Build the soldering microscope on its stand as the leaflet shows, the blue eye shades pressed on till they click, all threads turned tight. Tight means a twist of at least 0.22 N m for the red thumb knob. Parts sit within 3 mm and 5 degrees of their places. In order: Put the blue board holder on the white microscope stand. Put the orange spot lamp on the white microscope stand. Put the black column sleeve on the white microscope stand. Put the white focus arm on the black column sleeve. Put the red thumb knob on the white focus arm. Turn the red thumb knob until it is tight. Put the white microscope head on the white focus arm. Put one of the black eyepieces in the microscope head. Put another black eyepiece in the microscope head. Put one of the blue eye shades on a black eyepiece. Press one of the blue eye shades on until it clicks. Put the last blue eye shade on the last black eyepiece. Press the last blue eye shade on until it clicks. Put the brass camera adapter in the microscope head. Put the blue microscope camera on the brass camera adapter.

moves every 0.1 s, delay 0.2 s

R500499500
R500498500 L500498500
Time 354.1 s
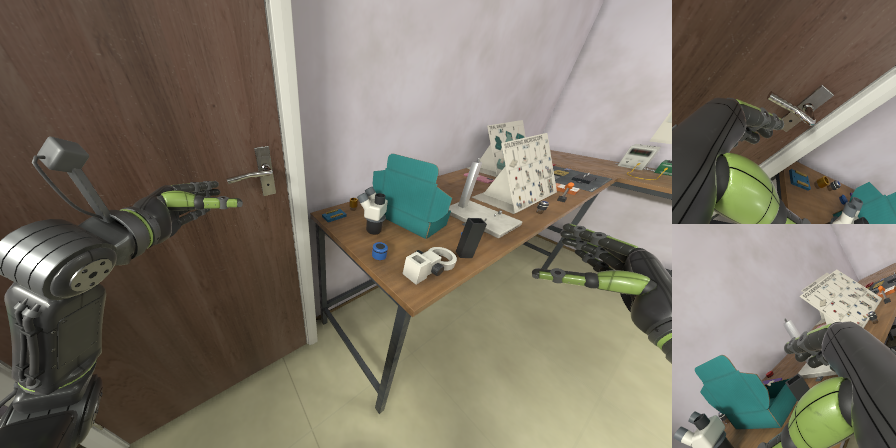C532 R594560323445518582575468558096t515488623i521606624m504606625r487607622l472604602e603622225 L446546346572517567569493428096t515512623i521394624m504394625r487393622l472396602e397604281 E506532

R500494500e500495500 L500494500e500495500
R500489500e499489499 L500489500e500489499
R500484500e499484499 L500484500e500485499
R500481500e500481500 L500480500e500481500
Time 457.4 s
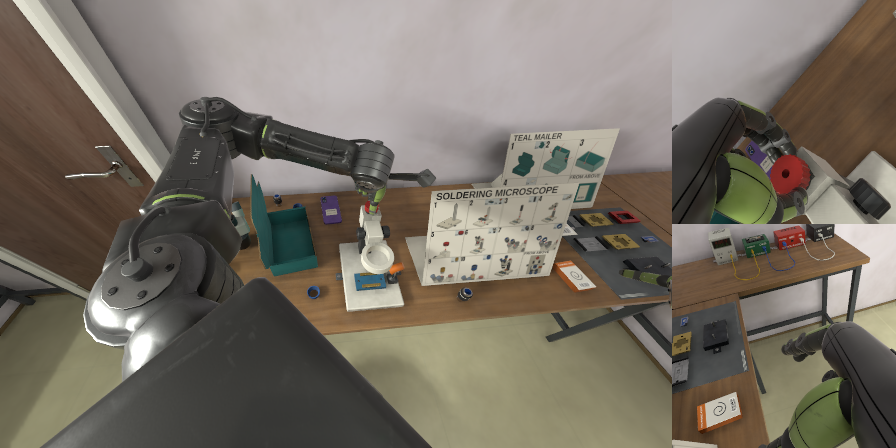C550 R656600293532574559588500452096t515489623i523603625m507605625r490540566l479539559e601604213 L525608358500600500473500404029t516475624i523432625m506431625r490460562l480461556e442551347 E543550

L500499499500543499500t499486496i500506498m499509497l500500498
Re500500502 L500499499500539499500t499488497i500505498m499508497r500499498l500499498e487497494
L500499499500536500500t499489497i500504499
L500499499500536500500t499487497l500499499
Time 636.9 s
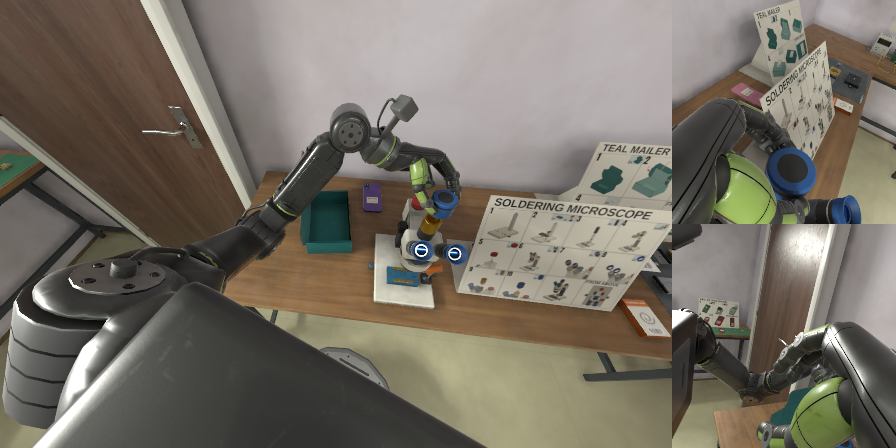C553 R564529265429571496443446562046t515516624i524577626m507577625r490540566l479539559e629567209 L551580323548564440421501438039t514483624i523429626m507427625r490457556l478458551e457604318 E526553

hold
hold
L499500499500501501500
L500505499499506503500
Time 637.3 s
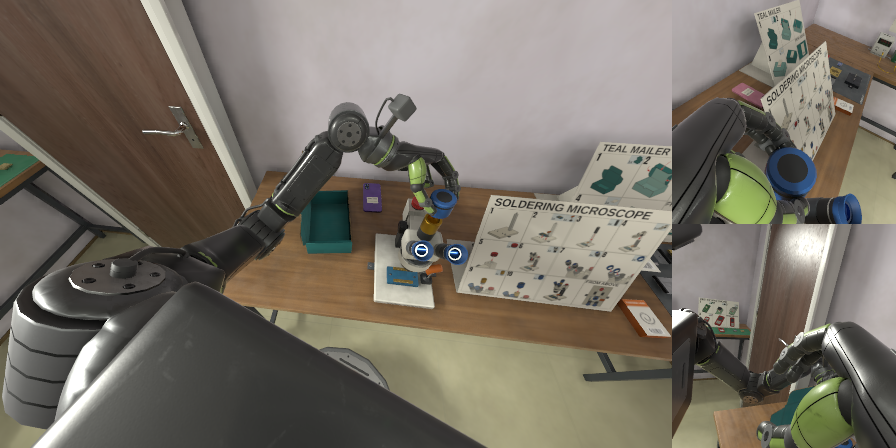C553 R564529265429571496443446562046t515516624i524577626m507577625r490540566l479539559e629567209 L550580323548564440421501438039t514483624i523429626m507427625r490457556l478458551e457604318 E526553

L502509499499511505500
L501510499500508503500t503483497
L499508499
L498504500500500500500
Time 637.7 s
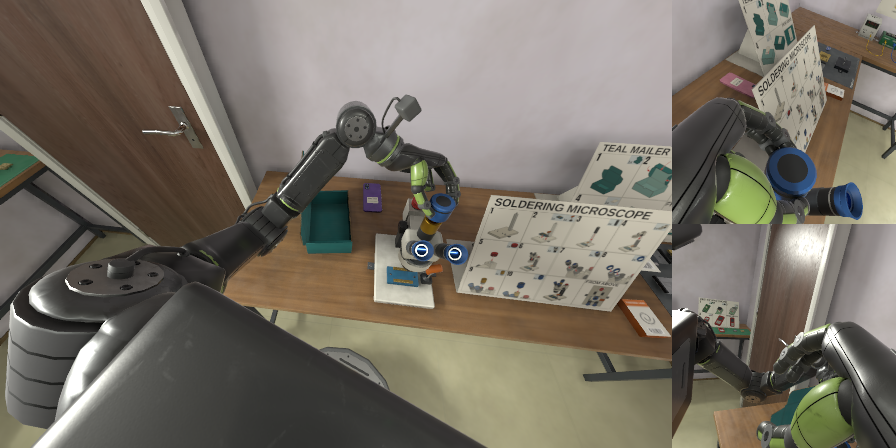C553 R564529265429571497443446562046t515516624i524577626m507577625r490540566l479539559e629567209 L551583322538566435416496447039t514483624i523429626m507427625r490457556l478458551e459602320 E526553

hold
L498499499
hold
hold
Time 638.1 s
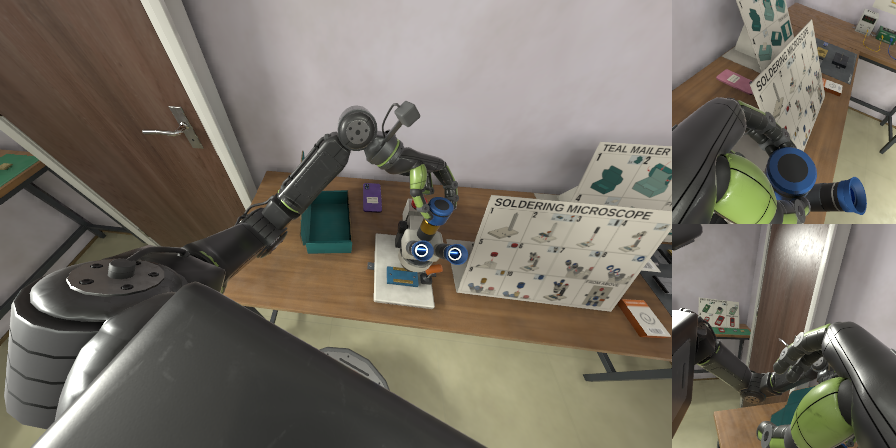C553 R563529264429571496443446562046t515516624i524577626m507577625r490540566l479539559e629567209 L551585322538566435415496447039t514483624i523429626m507427625r490457556l478458551e459603319 E526553

hold
L499501500
L499503499
L498503499500500499500
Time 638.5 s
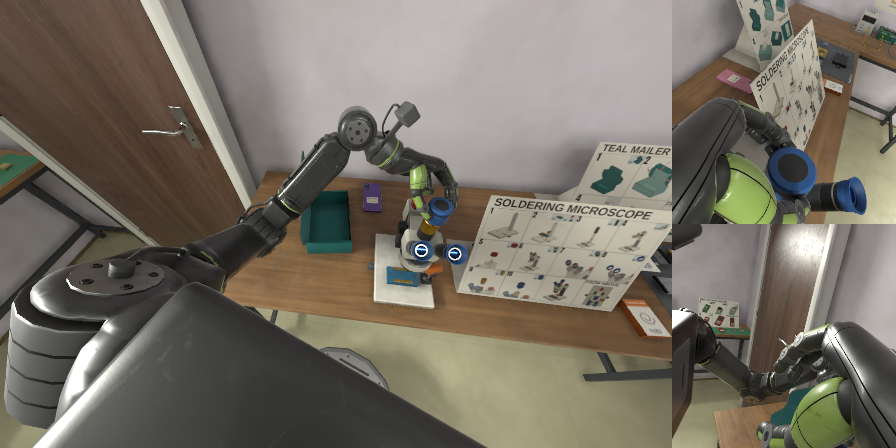C553 R564529264429571496443446562046t515516624i524577626m507577625r490540566l479539559e629567209 L551585322538566435415496447039t514483624i523429626m507427625r490457556l478458551e458603319 E526553

L498503499
L498501499500500499500
hold
hold
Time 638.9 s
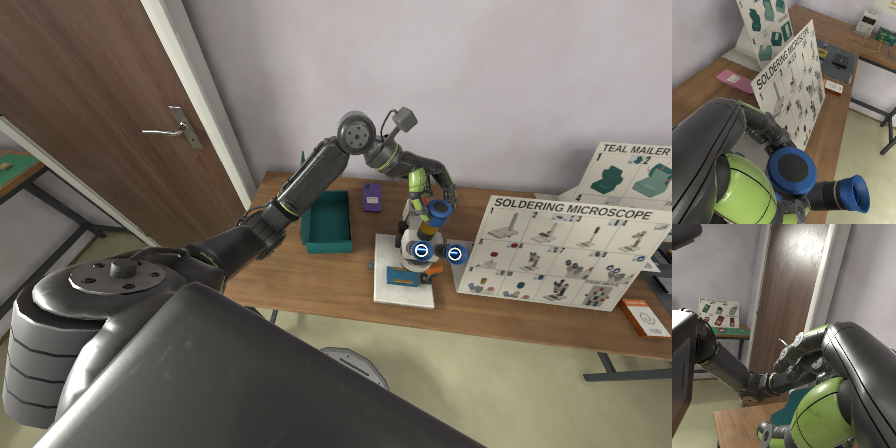C553 R564529264429571496443446562046t515516624i524577626m507577625r490540566l479539559e629567209 L551587322538565435415497447039t514483624i523429626m507427625r490457556l478458551e458604318 E526553

Lt502487498i499508498m499505498
L499499499t501496500i500503500m500502500
Lt500501500i500499500m500499500
L498498499t500503500i500497500m500497500
L498498500t500505500i500495500m500495500
L498496501t500512500i500483499m500486500r500500503l501502502
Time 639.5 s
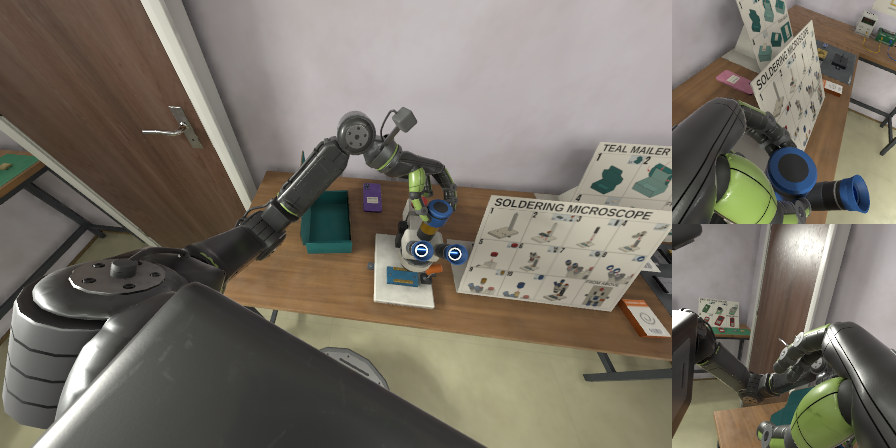C553 R564529264429571496443446562046t515516624i524577626m507577625r490540566l479539559e629567209 L551587322538565435415497447042t514484624i524428626m507426625r490457556l478458551e458604318 E526553

L494489506t500508500i500486500m500489501r500501504l500501503
L489481511t501504500i500492500r500502507l500502505
L478475513i500499500r500501504l500501504
L467473512r500499503l500500502
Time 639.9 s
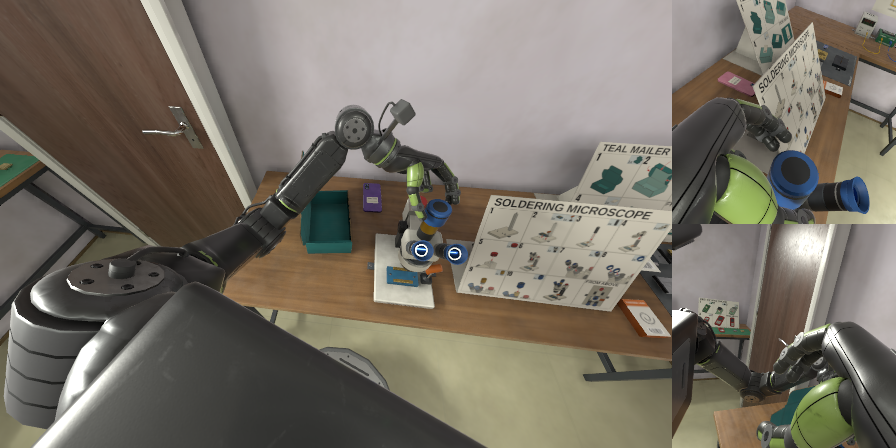C553 R564529265429571497443446562046t515516624i524577626m507577625r490540566l479539559e629567209 L549583324539565435415497447066t514494624i524412626m507413625r490458559l478460554e458603319 E526553

L458475508r500500502l501500502
L454477505
L457481503
L462483502r500501502l500500501e481495502
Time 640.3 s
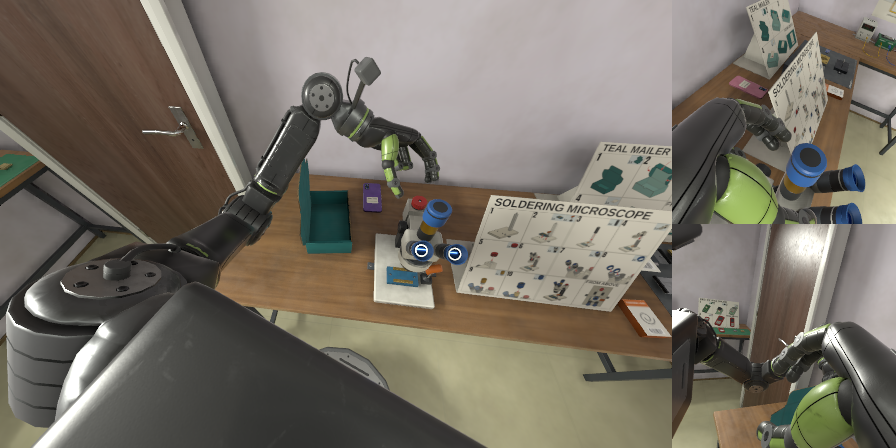C553 R563529264429571496443446562046t515516624i524577626m507577625r490540566l479539559e629567209 L534572329539565435415498447066t515494625i524413626m507413626r490459564l479460558e451597324 E526553

L470487502l500500501
L479491502
L489495500
L496497499
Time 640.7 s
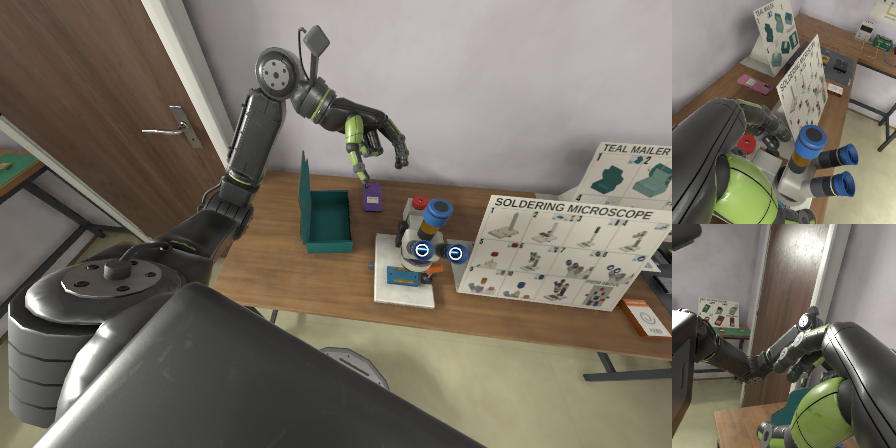C553 R564528265429571497443446562046t515516624i524577626m507577625r490540566l479539559e629566209 L520566330539565435415498447066t515494625i524413626m507413626r490460566l479461559e442595325 E526553

hold
hold
hold
hold
L500500499
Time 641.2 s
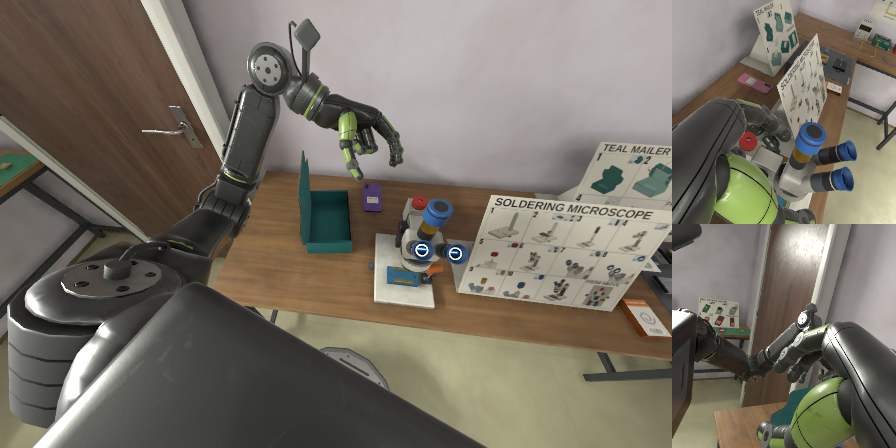C553 R564528265429571496443446562046t515516624i524577626m507577625r490540566l479539559e629566209 L518565330539565435415498447066t515494625i524413626m507413626r490460566l479461559e440594325 E526553

hold
hold
hold
hold
hold
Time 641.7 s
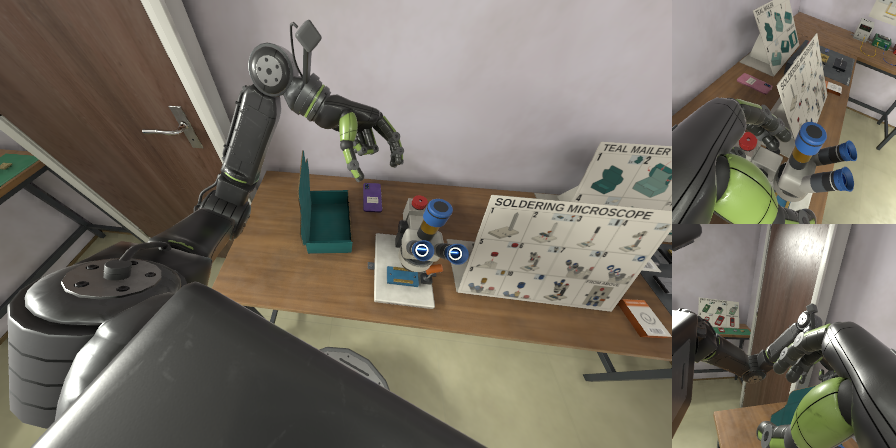C553 R564528265429571496443446562046t515516624i524577626m507577625r490540566l479539559e629566209 L518565330539565435415498447066t515494625i524413626m507413626r490460566l479461559e440594325 E526553

hold
hold
hold
hold
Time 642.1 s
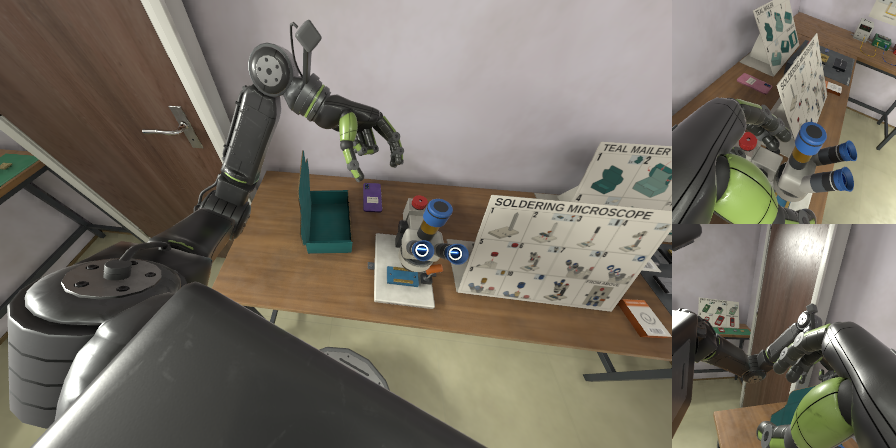C553 R564528265429571496443446562046t515516624i524577626m507577625r490540566l479539559e629566209 L518565330539565435415498447066t515494625i524413626m507413626r490460566l479461559e440594325 E526553

hold
hold
hold
hold
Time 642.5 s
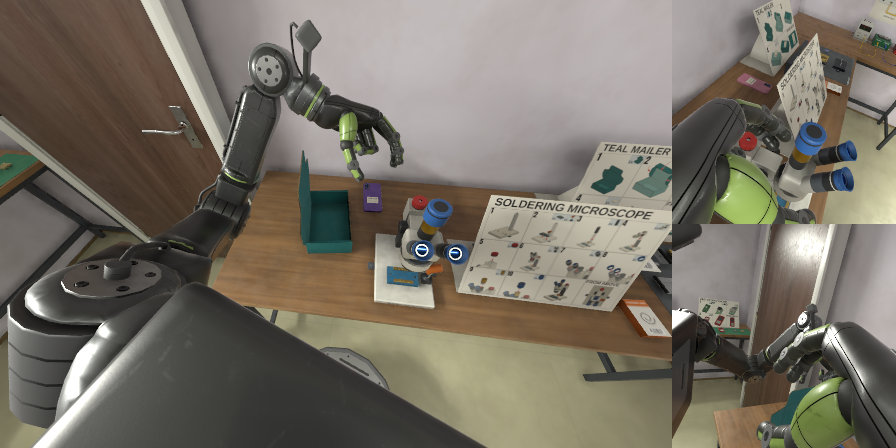C553 R564528265429571496443446562046t515516624i524577626m507577625r490540566l479539559e629566209 L518565330539565435415498447066t515494625i524413626m507413626r490460566l479461559e440594325 E526553

done
